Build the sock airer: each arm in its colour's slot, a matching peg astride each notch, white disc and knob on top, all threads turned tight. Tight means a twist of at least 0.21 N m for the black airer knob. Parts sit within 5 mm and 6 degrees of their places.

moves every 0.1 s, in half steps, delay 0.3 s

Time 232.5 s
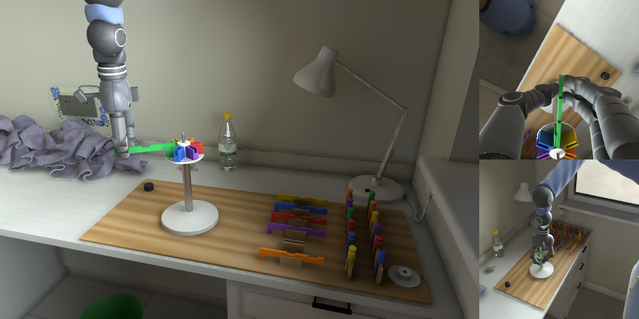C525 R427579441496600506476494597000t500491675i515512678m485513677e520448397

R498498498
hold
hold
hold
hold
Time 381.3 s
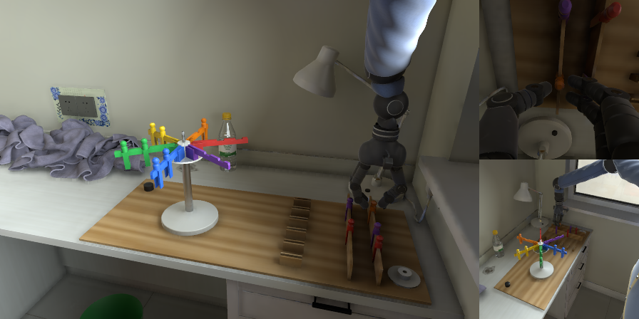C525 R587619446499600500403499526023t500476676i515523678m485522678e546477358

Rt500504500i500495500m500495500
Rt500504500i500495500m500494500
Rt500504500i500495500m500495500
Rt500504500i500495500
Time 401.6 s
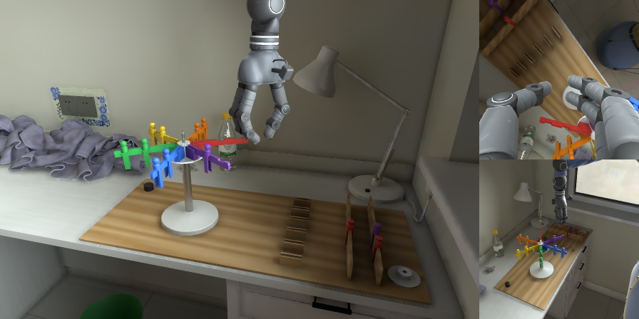C525 R513565431496600497413495452024t500476677i515523678m485522678e551448337

R605558483503540495500
R604560481501540496500
R604560481501538496500e504530491
R602560481503536495500e503524493
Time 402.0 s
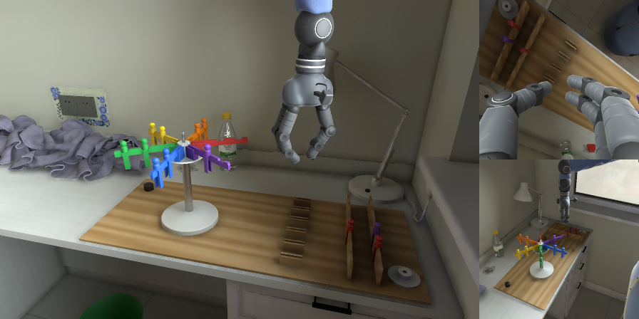C525 R539578427497600498402497483024t500476677i515523678m485522678e554456326

R603562483503534495500e501526504
R595564483503528495500e500530510
R585568485502522498500e500530518
R565566487502516498500e497534525
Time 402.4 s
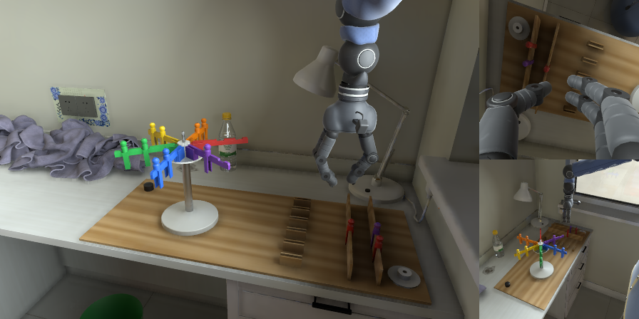C525 R559590424498600499400498507024t500476677i515523678m485522678e555460324

R538554494502508498500e497540521
R516534496e500536510
R502514498502502498500e500520508
hold
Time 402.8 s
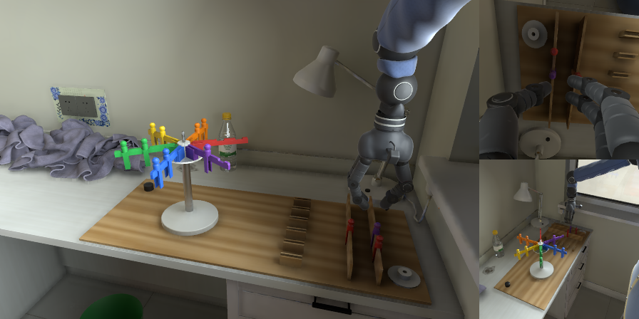C525 R578605421498600500403499524024t500476677i515523678m485522678e555466327

R496494499
hold
R498506500
R498524500
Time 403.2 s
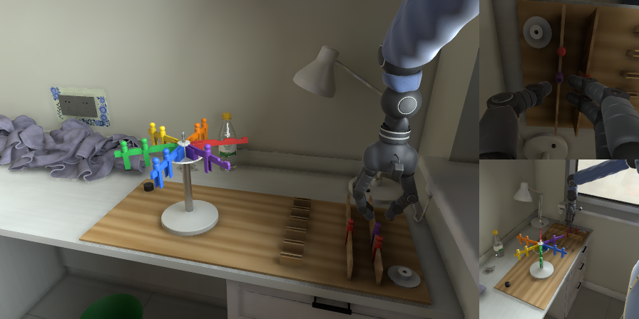C525 R580610421499600500404499526024t500476677i515523678m485522678e555470327

R498536498
R498536498
R496526499
hold
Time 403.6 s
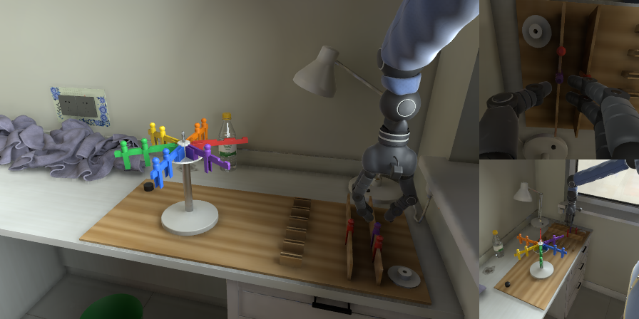C525 R580613421499600500403499526024t500476677i515523678m485522678e554471329

hold
hold
Rt500505500i500496500m500495500
hold
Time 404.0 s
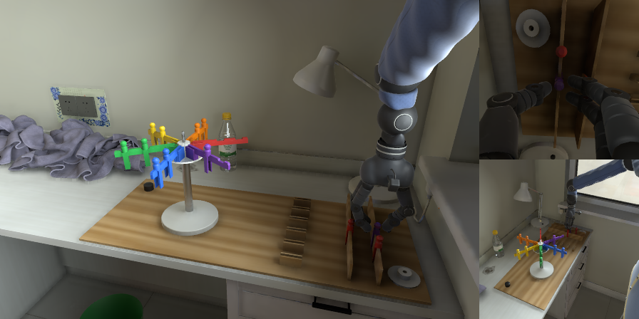C525 R580619421499600500403499526024t500476677i515523678m485522678e554474331

Rt500505500i500496500m500495500
Rt500505500i500495500m500495500
Rt500505500m500495500
Ri500495500
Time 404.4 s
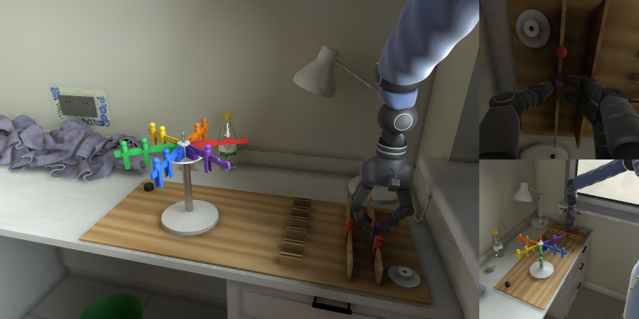C525 R580619421499600500403499526017t500480677i515520678m485519678e554474330

Rt500502499i500499499m500499499
Rt500504498i500497499m500498499
Rt500507497i500495498m500496498
hold
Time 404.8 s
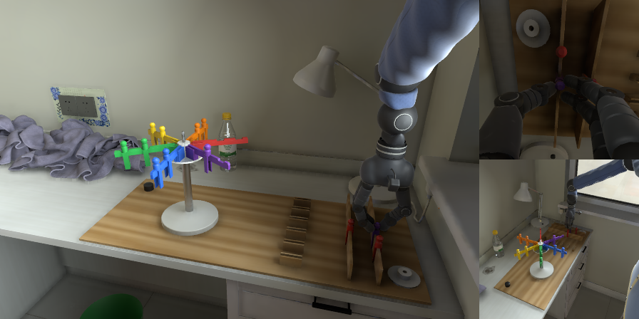C525 R580619421499600500403499526007t500485677i515516678m485513678e554474330

R498496498t500507497i500494498m500496499
hold
Ri500493498
Rt500507498
Rm500499500
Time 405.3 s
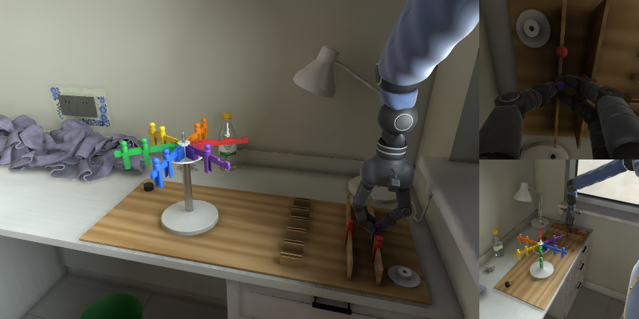C525 R580619421499600500403499526004t500486676i515516678m485509676e554474330

R496484499t500508497i500492497
R496462499t500509496m500498499
R494434499i500491497m500498499
R490408500500498500500e502468483
R473398500500492500500i500490497
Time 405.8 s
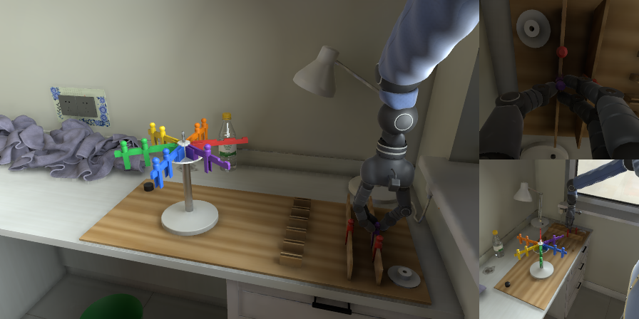C525 R580618421499600500404499526002t500486676i515516678m485507676e554474330

R448400504498486500500i500489496m500499500
R427410504498480500500t500508497
R415416507498476500500
R409422506497472503500e498476502
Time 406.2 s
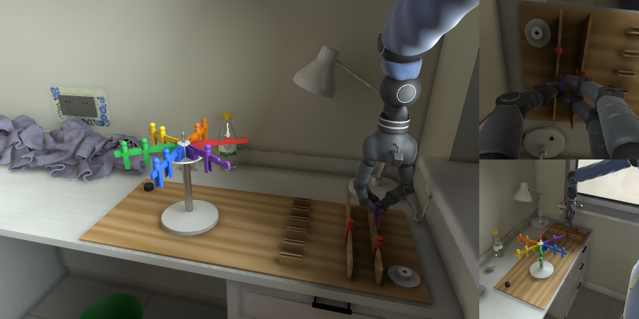C525 R578601421500600501403499524001t500488676i515516678m485506675e555467323

R405424507497468503500t500506498i500491497e497470507
R403424507497466503500t500505498m500501500
R403426506497466503500i500492497m500502501
R403428506497464503500t500504498
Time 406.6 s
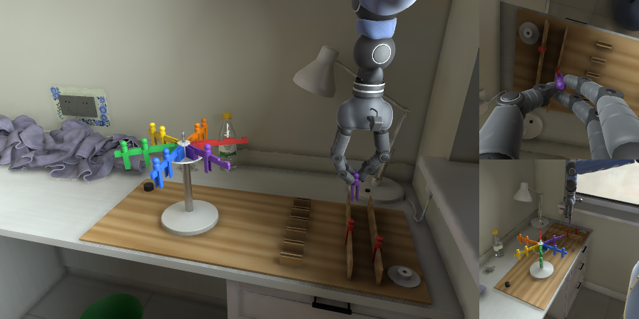C525 R561584422500600500400500507000t500488676i515516678m485505675e555462319

R399430508497464503500t500504499m500502501
R397434509497464505500e494472528
R395436509499464504500e493470530
R393442508498464502500t500504498i500493497m500501500e489458535
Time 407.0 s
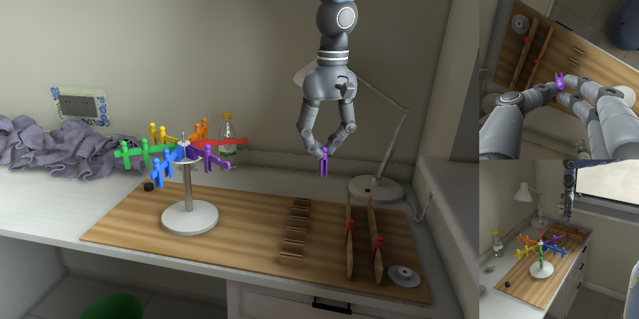C525 R542569424499600499402499482001t500487676i515516678m485506676e555457320

R389448507497466503500t500503499i500494498m500502501e484446547
R387460507497470505500t500502499e479436552
R383474508499472504500t500503499i500493498m500501500e477444554
R387494507498474502500i500494498e480468558
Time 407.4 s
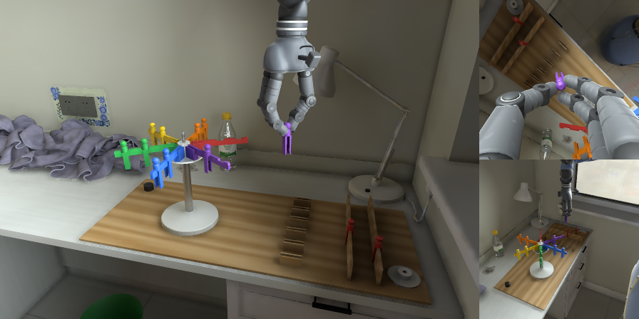C525 R521556425498600498410498457002t500487676i515516678m485508676e553450326

R399520506498480502500e483496561
R425538505499486504500i500493497e488508548
R457544501t500505498m500499500
R484532500500498502500
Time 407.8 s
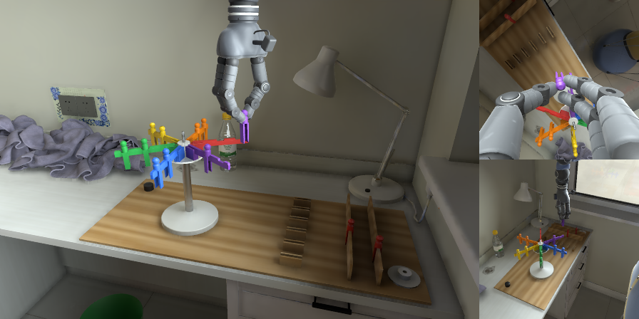C525 R497551427498600497421496439003t500486677i515516678m485509677e549438338

R493514497t500506498i500492498m500498500
Ri500492497
Rt500505498
Rt500503499i500493498m500501500
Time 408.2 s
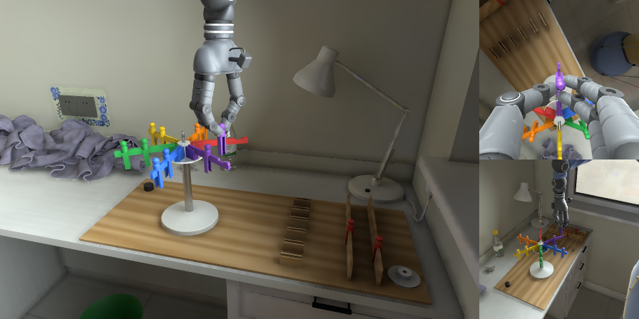C525 R487559428497600496425495434003t500487676i515516678m485508676e547440346

Rt500502499i500494498m500502500
Rt500501499i500495498m500503500
R498498498m500503501
R498498498t500503499i500494498m500501501
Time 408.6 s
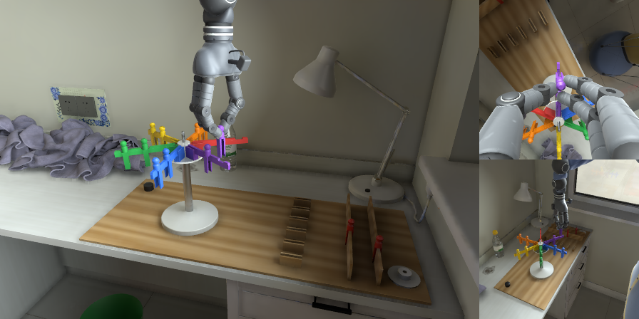C525 R487559428497600496425495434002t500487676i515516678m485507676e547440346

Rt500507497i500492497m500497499
Rt500510496i500490496m500494498
hold
Rt500508497
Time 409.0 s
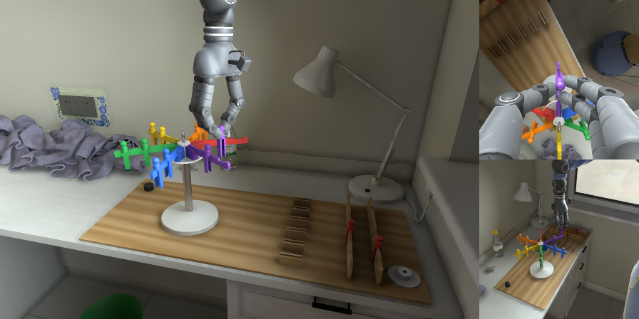C525 R487559428497600496425495434005t500486676i515515678m485510677e547440346

R498500498502498502500t500506498i500490497m500500499
R499504496503498503500t500505498i500491497m500501500
R499510496t500504498i500492497m500502501
R498516498m500502501
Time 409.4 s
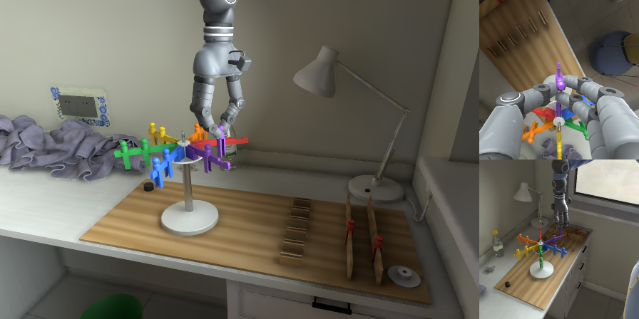C525 R487559428497600496425495434000t500488676i515516678m485505675e547440346

R496522499502498500500t500504499
R496528499502496500500i500491497
R496534499500496500500t500506498
R498536498500494500500
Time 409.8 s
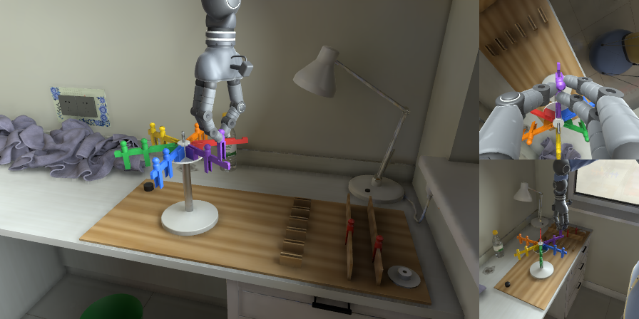C525 R487562428495600497425494434002t500487676i515516678m485506676e548442345

R498530498500494500500t500505498i500492497e501510506
R496522499502494500500t500504498i500493497m500501500
R496514499502494500500t500503499m500502501
R497510497500494500500
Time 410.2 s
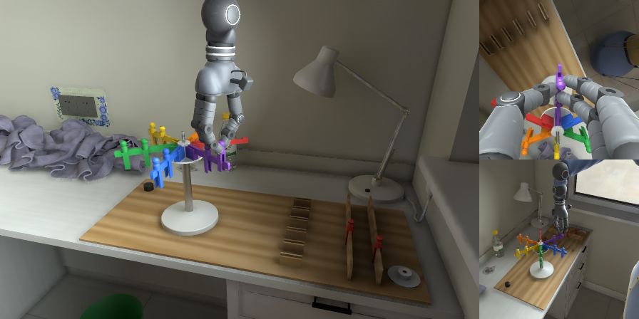C525 R487571428495600497428494431002t500487676i515516678m485507676e548446347

Rt500505498i500492497m500499500
Rm500499500
hold
hold
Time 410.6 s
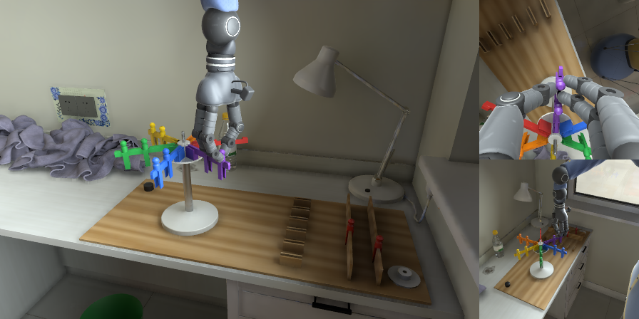C525 R487574428495600497431494428003t500486677i515515678m485508677e547446348

Rt500502499i500496499
Rt500499500i500499500
Rt500498500i500501500m500502500
Rt500498500i500503500m500503500
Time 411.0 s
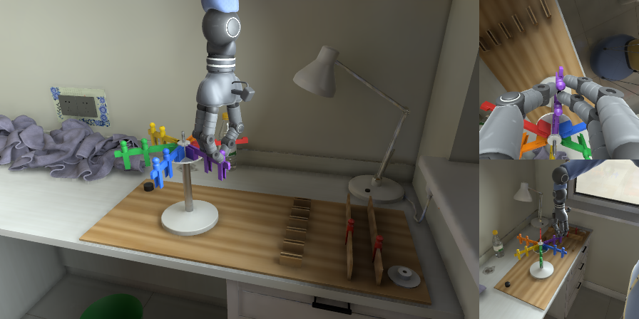C525 R487574428495600497431494428003t500487676i515516678m485507676e547446348

Rt500497500i500504500m500505500
Rt500492500i500508500m500511501
Ri500505500m500511501
Ri500502500
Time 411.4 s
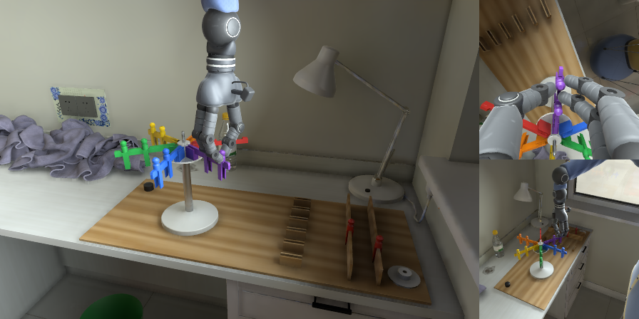C525 R487574428495600497431494428007t500484677i515518678m485509676e547446348

Rm500505501
hold
R496486499
R496464499
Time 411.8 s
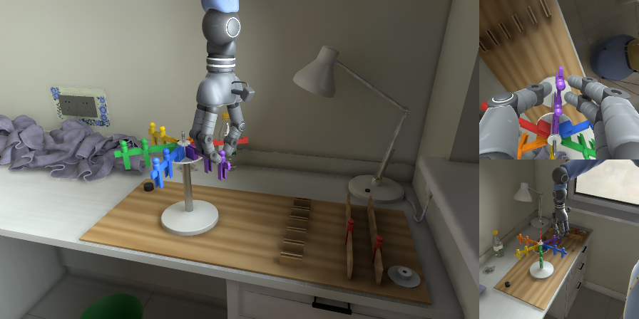C525 R487574428495600497431494428023t500477677i515523678m485520677e547446348

R512442497502504498500
R538430496500510498500
R567446495500518498500e513490448
R593478495500526498500e516506443
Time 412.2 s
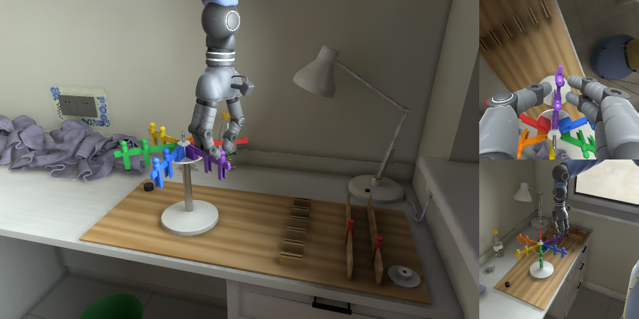C525 R488568428496600498430495428023t500476677i515523678m485522678e548444345

R607514494500534498500e517522447
R607538494500538498500e515532458
R603550495499542496500e512534471
R597556494499544496500e511536475
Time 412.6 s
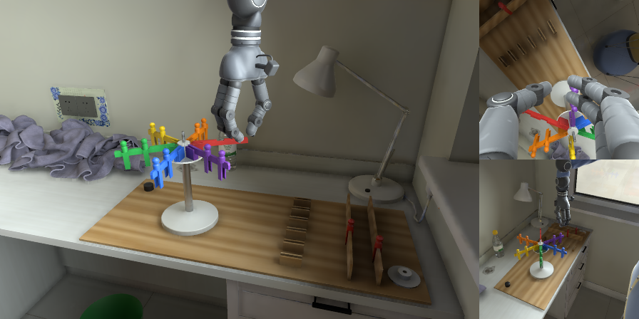C525 R503562427496600498421496439023t500476677i515523678m485522678e550443336

R595560493501546494500e509534477
R594562491501548494500e507532484
R595564493501548496500
R593566493501546496500
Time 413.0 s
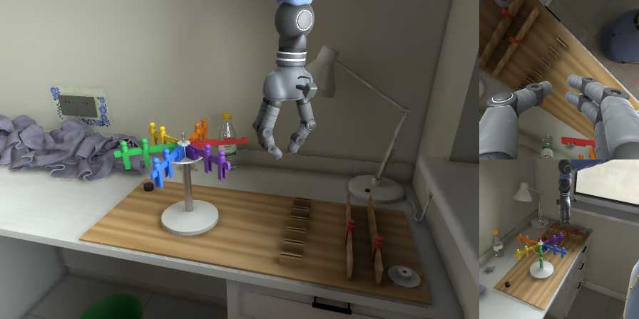C525 R528575426497600498404496471024t500476677i515523678m485522678e553451328

R591570494503542495500
R587572495503538495500e502530508
R581572494501534496500e500526516
R571572496501528496500e497528525
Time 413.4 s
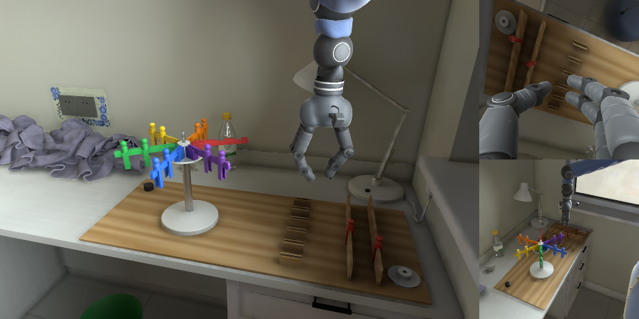C525 R546587425498600499400498501024t500476677i515523678m485522678e554457326

R552568496503520497500e497538523
R528552498e499540513
R512534497502502498500e502534508
Re501522506
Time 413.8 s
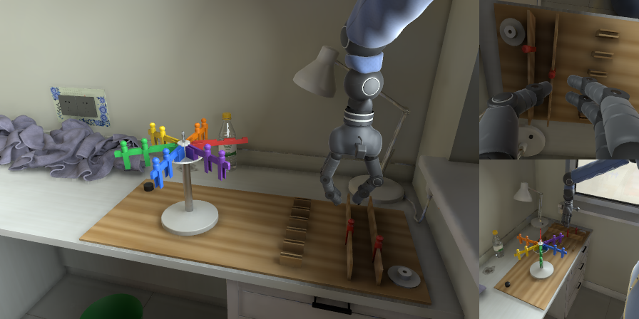C525 R563604425499600499403499523024t500476677i515523678m485522678e554462329

hold
R496496499
hold
R498508498
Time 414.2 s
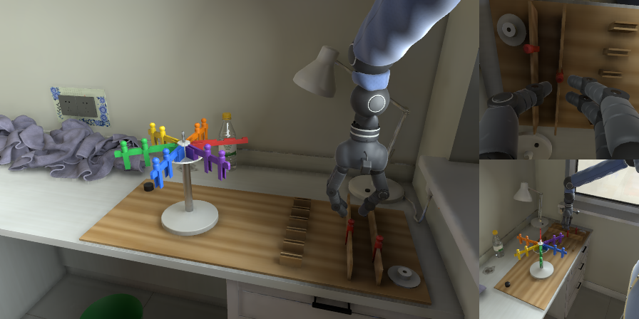C525 R566610425499600500403499526024t500476677i515523678m485522678e554468330

R498524498
R498536498
R498536498
R497526497
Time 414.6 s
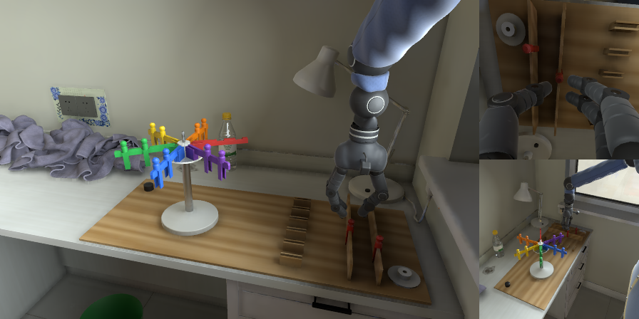C525 R566612424500600500403500526024t500476677i515523678m485522678e554468330

R498510498e498526500
hold
R497496497502502500500
Rt500505500i500494500m500495500
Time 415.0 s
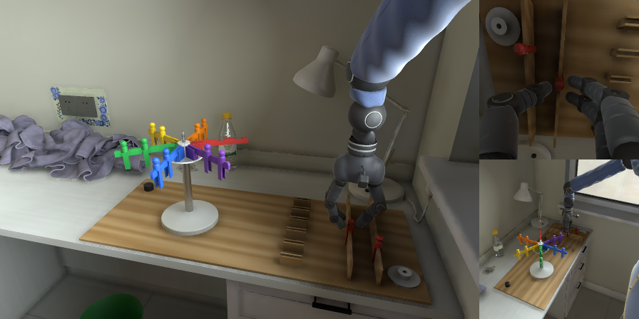C525 R566619425500600500403500525024t500476677i515523678m485522678e554473333

hold
Rt500505500i500494500m500495500
Rt500505500i500494500m500495500
Rt500505500m500495500
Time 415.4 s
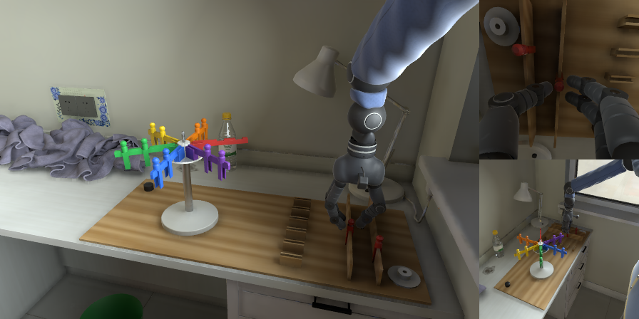C525 R566619424500600501403500526019t500479677i515520678m485520678e554474331

Rt500502499i500498499m500498499
Rt500505497i500495497m500497498
Rt500509496i500492496m500495497
Rt500509496i500492497m500495498
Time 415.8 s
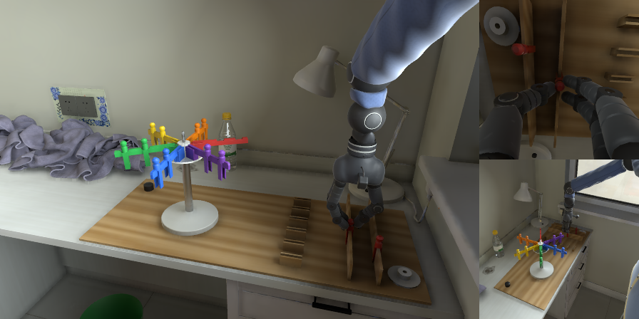C525 R566619424500600501403500526008t500484677i515515679m485514678e554474331

Ri500492497m500496499
Ri500491497
Rt500508497
hold
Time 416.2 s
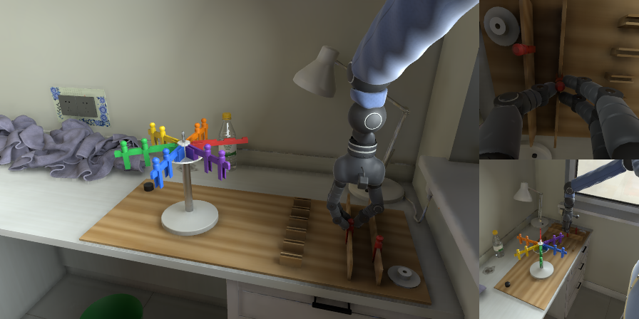C525 R566619424500600501403499526004t500486675i515515678m485509675e554474331

Rm500499500
R498492500
R496472501
R496448499
R494420499
R488402503498504500500
R474392512498514500500i500489496e501468494
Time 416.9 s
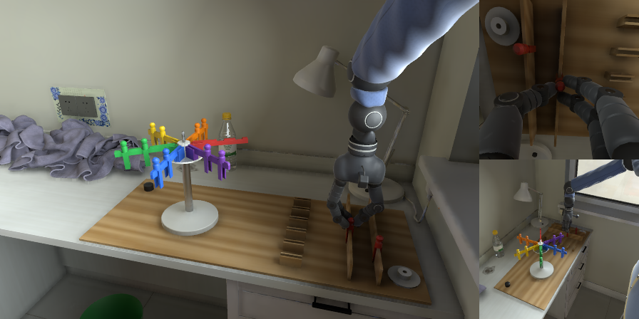C525 R566617425500600501403499526003t500486676i515515678m485507675e554473331

R454394525500522502500e498470502
R443398531500530502500e498474509
R438402533498536502500e496476519
R432406536499540504500e494474528
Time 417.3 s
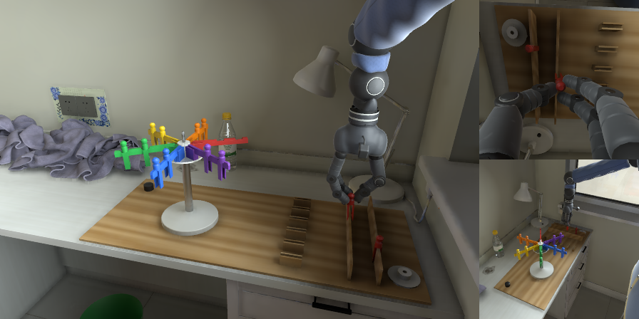C525 R563599426500600501405499530002t500487675i515515678m485507675e555467325

R428408537499542504500
R426408537499544504500
R429410539499544504500e489470541
R423414542499546504500e484448549
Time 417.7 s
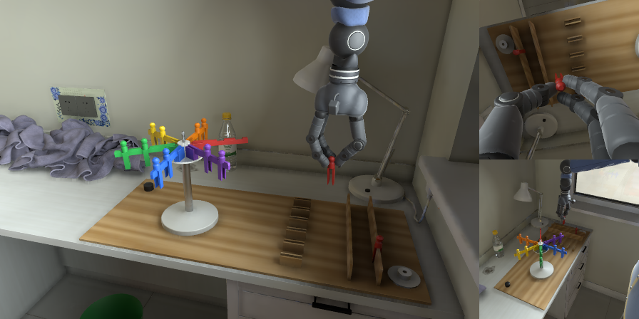C525 R551578433499600502415498553002t500487675i515515678m485507675e554461326

R417422543499546504500e480430550
R410442547499544504500e478446558
R403466551499542504500e476460565
R397486554499538504500e472466574
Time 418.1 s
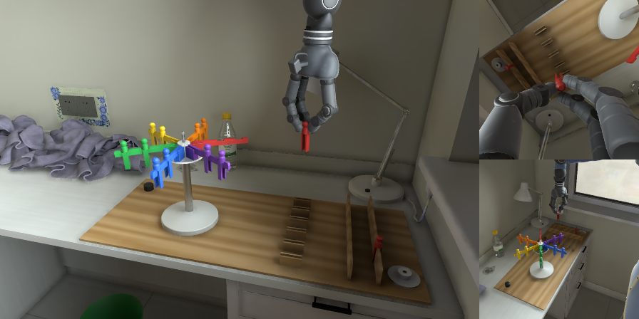C525 R536560441497600503437496578002t500487675i515515678m485507675e552454333

R397496554499534504500e472478574
R403508551499530504500e473494572
R419520541499524504500
R448530526500514502500
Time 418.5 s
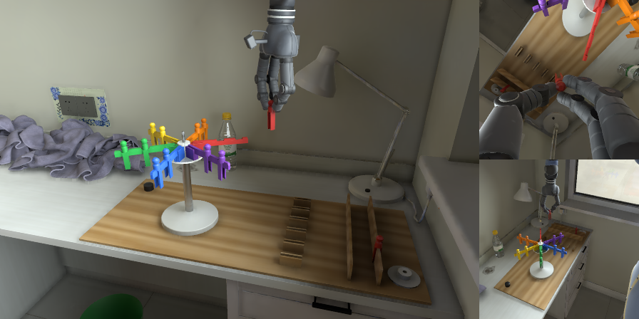C525 R517552452495600503463496593002t500487675i515515678m485507675e547442346

R476532512
R492522500
R497506497502500502500
hold
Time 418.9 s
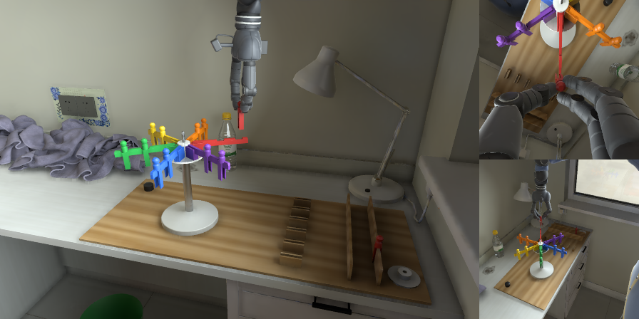C525 R500556461494600502480496598002t500487675i515515678m485507675e542442360

hold
hold
hold
R498502498502500502500
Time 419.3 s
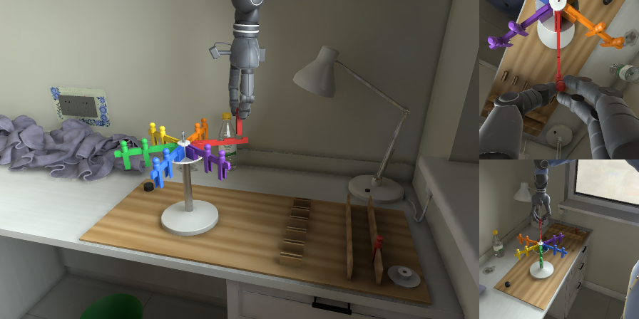C525 R499560461493600503481495598002t500487675i515515678m485507675e542444360

R497506497505500503500
R499510496
R498514498
R496520499502498500500
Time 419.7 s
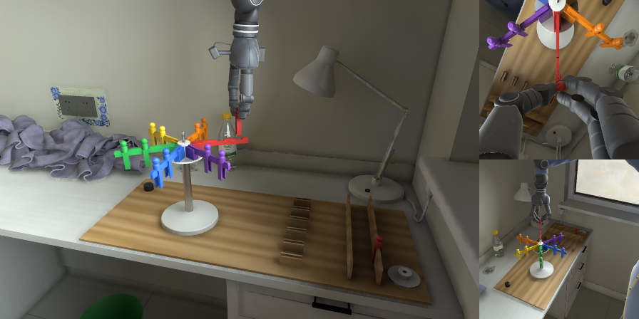C525 R499560461493600504481495598002t500487675i515515678m485507675e543444360

R496528499502496500500
R497534497500494500500e499512506
R497536497500494500500t500507498i500488495
R496528499502494500500
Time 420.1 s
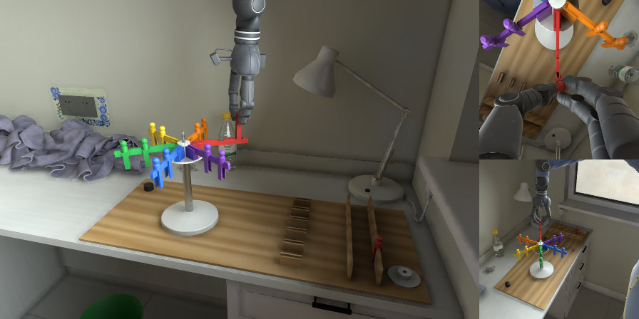C525 R499564461492600506480493598002t500487675i515515678m485507675e544448359

R496522499500492500500
R496514499500494500500
R496510499500496500500
R498504498
